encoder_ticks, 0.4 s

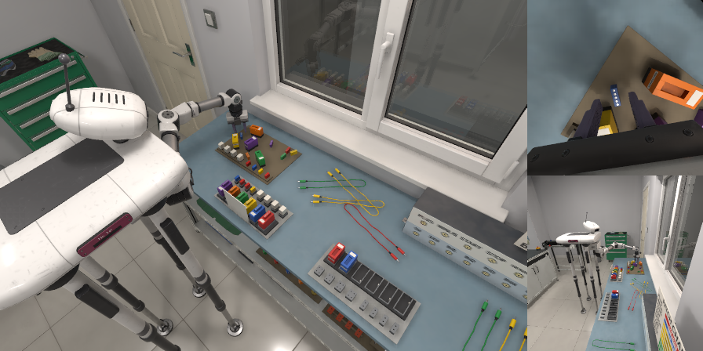R joints -63 98 104 74 79 78 -56, 792 282 57, 1 1 -100, 72 -69 0, 44. Torso joints 592. Base. Camera 6 -773 1127, 43 51 -75, 67 -73 -10
1334,3159,3230,2889,2948,2940,1416,44,592,0,0,2048

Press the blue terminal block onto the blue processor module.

1335,3148,3237,2887,2949,2935,1411,26,592,0,0,2048
